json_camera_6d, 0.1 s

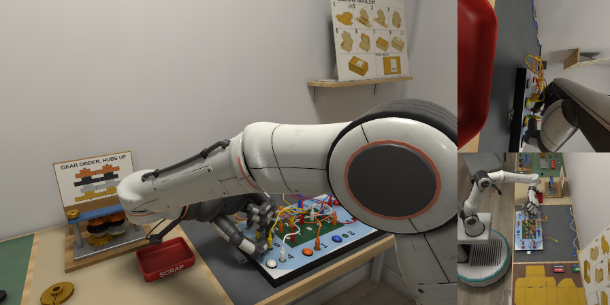R 96 197 603, 79 60 -12, 43 -41 81, 4, tips 24 48 154, 25 85 157, 9 62 105, -14 57 94, -31 56 84. Base. Camera 419, -3 -95 -31
{"arm": {"position": [0.096, 0.197, 0.603], "rotation": [-0.440, 0.685, 0.581, 0.431, -0.406, 0.806], "gripper": 0.004, "thumb": [0.024, 0.048, 0.154], "index": [0.025, 0.085, 0.157], "middle": [0.009, 0.062, 0.105], "ring": [-0.014, 0.057, 0.094], "little": [-0.031, 0.056, 0.084]}, "base": [0.000, 0.000, 0.000]}

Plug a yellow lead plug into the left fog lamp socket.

{"arm": {"position": [0.097, 0.193, 0.602], "rotation": [-0.442, 0.680, 0.585, 0.431, -0.411, 0.803], "gripper": 0.004, "thumb": [0.024, 0.048, 0.155], "index": [0.025, 0.085, 0.156], "middle": [0.009, 0.062, 0.105], "ring": [-0.014, 0.057, 0.094], "little": [-0.031, 0.056, 0.084]}, "base": [0.000, 0.000, 0.000]}
